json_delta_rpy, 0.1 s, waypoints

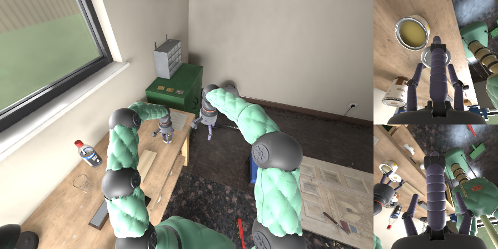R 563 99 320, 0 0 -100, 0 -100 0, 102. L 588 361 117, 0 0 -100, 0 -100 0, 69. Camera 51 29 924, 64 23 -74, 33 -94 0

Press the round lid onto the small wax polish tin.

{"right": {"position": {"x": 0.0, "y": 0.3, "z": -0.3}}, "left": {"position": {"x": 49.8, "y": 30.3, "z": -6.2}, "rotation": {"roll": 0.1, "pitch": 0.1, "yaw": 0.0}, "grip": 0.55}}
